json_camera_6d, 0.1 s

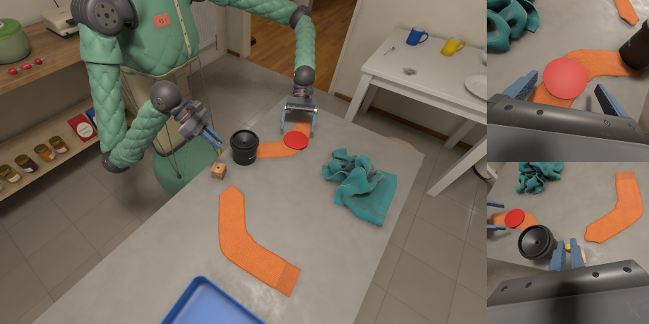R -82 -62 779, 69 62 39, -32 73 -60, 11. L 219 -138 984, -13 99 6, -98 -13 11, 110. Camera 729, 0 -62 -78
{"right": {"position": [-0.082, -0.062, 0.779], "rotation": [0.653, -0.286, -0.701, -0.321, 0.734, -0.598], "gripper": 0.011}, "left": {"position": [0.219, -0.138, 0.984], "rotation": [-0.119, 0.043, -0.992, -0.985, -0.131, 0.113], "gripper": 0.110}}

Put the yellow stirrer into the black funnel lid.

{"right": {"position": [-0.054, -0.095, 0.780], "rotation": [0.663, -0.318, -0.677, -0.254, 0.756, -0.604], "gripper": 0.000}, "left": {"position": [0.219, -0.138, 0.984], "rotation": [-0.119, 0.042, -0.992, -0.985, -0.132, 0.112], "gripper": 0.110}}
